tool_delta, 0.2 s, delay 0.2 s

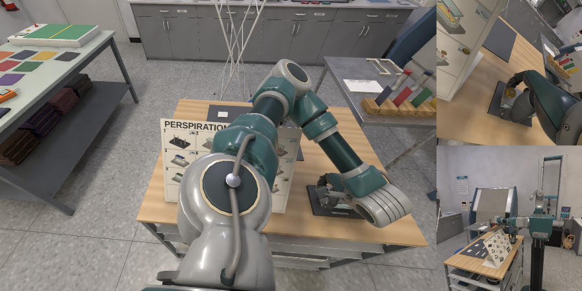R 340 560 252, 1 100 0, 21 0 98, 58, tips 15 12 124, 24 81 126, 8 90 127, -10 40 66, -22 39 60. Base. Head -86 50. Camera 639, 0 77 64, 100 0 0

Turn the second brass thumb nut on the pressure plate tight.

R494500499500500500496t500500500i500499500m499492499r500500500l500500500 E501500
